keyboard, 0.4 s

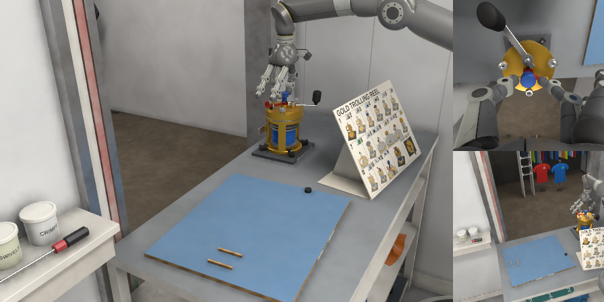R 193 479 1568, 0 100 0, -63 0 -78, 37, tips 0 -31 176, 30 124 157, 0 29 178, -30 124 157. Base. Camera 1522, -2 41 91, 100 4 0

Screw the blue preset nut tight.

> q1 x3 thumb 0 2 0 middle 0 -3 0
